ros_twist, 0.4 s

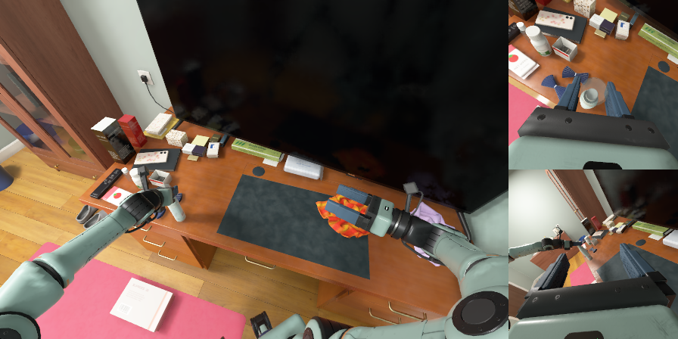R 187 -366 340, 89 44 -12, 37 -85 -39, 94. L 545 37 187, 67 -28 -68, -39 -92 -1, 46. Camera 24 -36 804, 57 -30 -76, -47 -88 0

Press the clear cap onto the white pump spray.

right_twist: {linear: {x: 0.000, y: 0.000, z: 0.000}, angular: {x: 0.00, y: 0.00, z: 0.00}}
right_gripper: {position: 0.094}
left_twist: {linear: {x: -0.001, y: 0.000, z: -0.033}, angular: {x: 0.00, y: 0.00, z: 0.00}}
left_gripper: {position: 0.037}
